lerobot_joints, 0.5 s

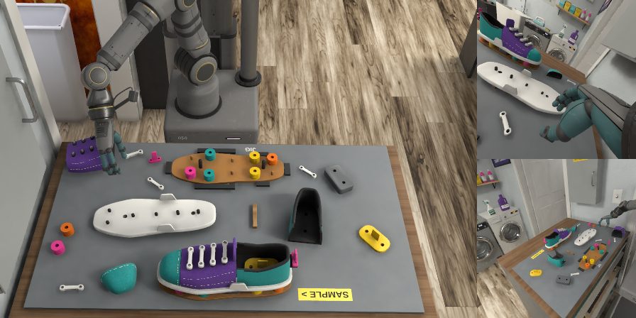R joints 55 3 17 110 44 47 -48, 453 -164 963, 8 30 -95, 99 -16 3, 41, tips 12 12 104, 18 66 105, 4 67 105. Torso joints 442. Base. Camera 1359 125 1997, -67 0 -75, -1 100 1
{"j1.pos": 55.2, "j2.pos": 3.0, "j3.pos": 17.4, "j4.pos": 109.6, "j5.pos": 43.6, "j6.pos": 46.7, "j7.pos": -48.0, "grip.pos": 51, "thumb_x.pos": 12.4, "thumb_y.pos": 12.4, "thumb_z.pos": 104.4, "index_x.pos": 17.6, "index_y.pos": 66.4, "index_z.pos": 105.4, "middle_x.pos": 3.9, "middle_y.pos": 66.6, "middle_z.pos": 104.8, "t1.pos": 441.5, "forward.pos": 0.0, "left.pos": 0.0, "turn_left.pos": 0.0}

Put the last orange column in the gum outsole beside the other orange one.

{"j1.pos": 30.5, "j2.pos": 20.5, "j3.pos": 3.3, "j4.pos": 91.2, "j5.pos": -4.3, "j6.pos": 30.1, "j7.pos": 15.6, "grip.pos": 52, "thumb_x.pos": 12.5, "thumb_y.pos": 12.4, "thumb_z.pos": 104.4, "index_x.pos": 17.6, "index_y.pos": 66.1, "index_z.pos": 105.4, "middle_x.pos": 3.9, "middle_y.pos": 66.6, "middle_z.pos": 104.8, "t1.pos": 441.5, "forward.pos": 0.0, "left.pos": 0.1, "turn_left.pos": 0.0}
